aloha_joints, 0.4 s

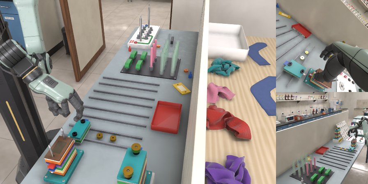R joints 93 14 117 35 -107 -46, 177 -468 194, 1 -2 -100, 87 -50 2, 66, tips 20 14 149, 31 98 150, 8 98 150, -13 49 79. Torso joints 681. Base. Camera 263 -1124 731, 21 78 -59, 96 -27 -1
[1.622, 0.240, 2.034, 0.605, -1.861, -0.799, 0.57, 0.020, 0.014, 0.149, 0.031, 0.098, 0.150, 0.008, 0.098, 0.150, -0.013, 0.049, 0.079, 0.681, 0.000, 0.000, 0.000]

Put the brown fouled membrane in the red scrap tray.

[1.682, 0.369, 1.842, 0.623, -1.844, -0.872, 0.57, 0.020, 0.014, 0.149, 0.031, 0.099, 0.150, 0.008, 0.099, 0.150, -0.013, 0.048, 0.079, 0.681, 0.000, 0.000, 0.000]
